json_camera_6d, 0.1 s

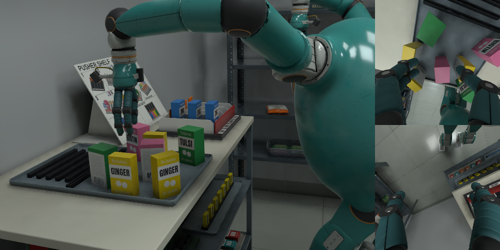R 419 -268 1476, 4 96 27, -72 22 -66, 126, tips 0 -75 146, 12 74 147, -12 74 147. L -141 -4 949, 4 96 26, 10 -26 96, 74, tips 0 46 145, 12 -45 147, -12 -45 147. Base. Camera 400, -4 -96 -27
{"right": {"position": [0.419, -0.268, 1.476], "rotation": [0.695, 0.169, -0.699, -0.717, 0.219, -0.661], "gripper": 0.126, "thumb": [0.000, -0.075, 0.146], "index": [0.012, 0.074, 0.147], "middle": [-0.012, 0.074, 0.147]}, "left": {"position": [-0.141, -0.004, 0.949], "rotation": [-0.995, 0.016, 0.103, 0.096, -0.263, 0.960], "gripper": 0.074, "thumb": [0.000, 0.046, 0.145], "index": [0.012, -0.045, 0.147], "middle": [-0.012, -0.045, 0.147]}, "base": [0.000, 0.000, 0.000]}

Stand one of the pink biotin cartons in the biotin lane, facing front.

{"right": {"position": [0.417, -0.268, 1.476], "rotation": [0.695, 0.169, -0.698, -0.717, 0.219, -0.661], "gripper": 0.126, "thumb": [0.000, -0.075, 0.146], "index": [0.012, 0.074, 0.147], "middle": [-0.012, 0.074, 0.147]}, "left": {"position": [-0.141, -0.003, 0.949], "rotation": [-0.995, 0.016, 0.103, 0.095, -0.262, 0.960], "gripper": 0.075, "thumb": [0.000, 0.046, 0.145], "index": [0.012, -0.045, 0.147], "middle": [-0.012, -0.046, 0.147]}, "base": [0.014, -0.028, 0.039]}
